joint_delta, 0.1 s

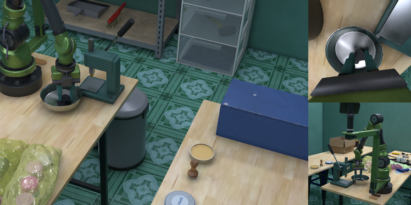R joints 0 8 -9 146 -6 35 34, 215 -34 35, -6 1 -100, 82 58 -5, 31. Camera 979 -1319 1176, -25 75 -62, 93 35 5

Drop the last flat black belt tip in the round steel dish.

R500501501500501497501509
